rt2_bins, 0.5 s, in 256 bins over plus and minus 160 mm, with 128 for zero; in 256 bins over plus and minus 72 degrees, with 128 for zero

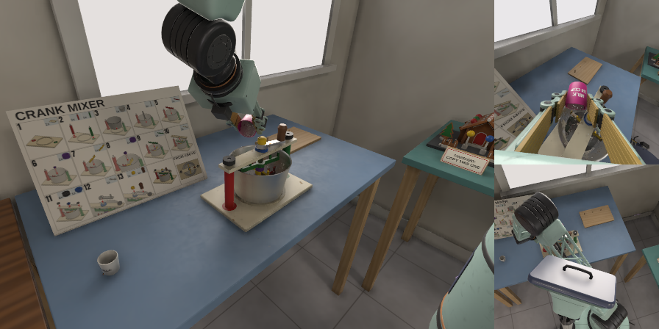R 615 311 208, 53 -51 -68, -69 -72 1, 51. Base. Camera -10 607 488, 78 -37 -51, -41 -91 3

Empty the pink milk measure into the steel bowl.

0 136 121 117 157 158 133 187 128 128 128
